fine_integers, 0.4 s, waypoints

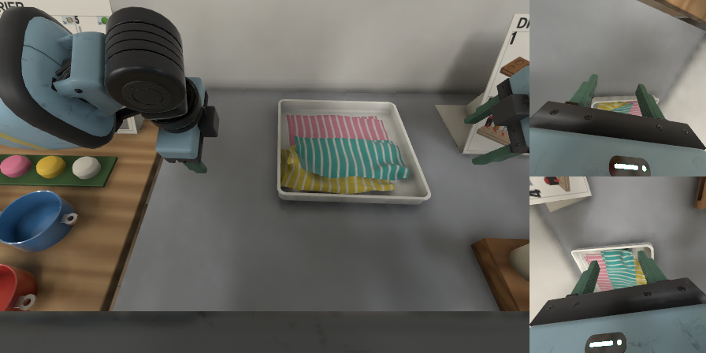R 497 -379 167, 34 -1 -94, -94 3 -34, 68. L 485 112 156, 33 -1 -94, 94 -4 33, 68. Base. Head 0 55. Camera 191 0 486, 57 0 -82, 0 -100 0
49672,-37921,16676,-20019,20647,-3624,6824,48537,11157,15630,20801,19944,3371,6828,0,0,0,2,9597

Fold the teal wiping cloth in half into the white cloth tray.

49677,-38120,16778,-20022,20658,-3622,6824,48439,11854,15731,20813,19971,3373,6828,-3,-46,-2,7,9595
